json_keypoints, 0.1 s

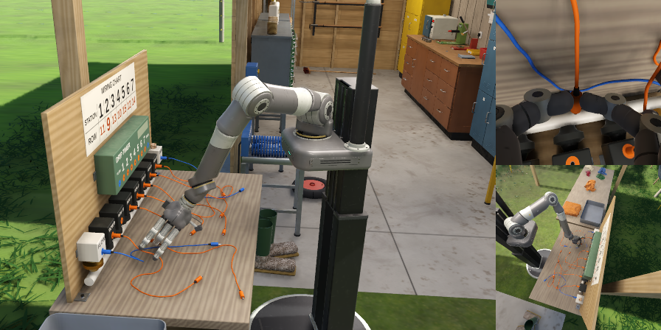R 660 147 55, 61 5 -79, 20 95 22, 6, tips 0 -17 159, 30 95 176, 0 12 161, -30 95 176. Base. Camera 589 1739 1005, -15 -91 -38, -99 15 3
{"arm": {"points": [586.5, 140.7, 149.7, 657.4, 134.3, 52.3, 662.6, 158.7, 57.9], "thumb": [0.0, -17.4, 158.7], "index": [30.3, 94.6, 175.9], "middle": [0.0, 11.5, 160.8], "ring": [-30.3, 94.7, 176.0]}, "base": [0.0, 0.0, 0.000]}

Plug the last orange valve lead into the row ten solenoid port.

{"arm": {"points": [586.3, 150.0, 129.0, 655.8, 137.5, 31.5, 660.2, 156.8, 34.1], "thumb": [0.0, 5.6, 143.7], "index": [30.3, 94.7, 175.8], "middle": [0.0, -21.5, 134.8], "ring": [-30.3, 94.6, 176.1]}}
